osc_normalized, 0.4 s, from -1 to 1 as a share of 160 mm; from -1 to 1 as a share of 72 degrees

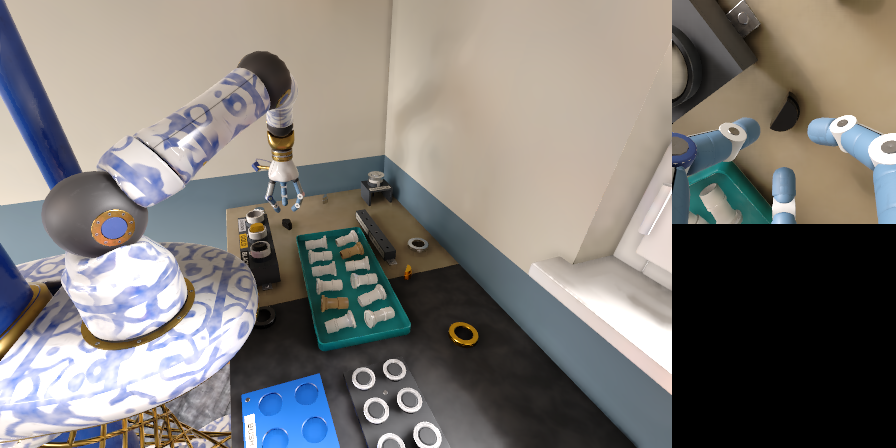R 276 509 859, -4 -5 -100, 83 56 -6, 40, tips 0 -28 147, 24 14 147, -24 14 147. Base. Camera 323 -417 1354, 10 84 -53, 99 -13 -3

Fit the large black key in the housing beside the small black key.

[-0.001, 0.007, -0.090, 0.000, 0.000, -0.007, 0.44, 0.000, 0.000, 0.000, 0.000, 0.000, 0.000, 0.000, 0.000, 0.000, 0.000, 0.000, 0.000]
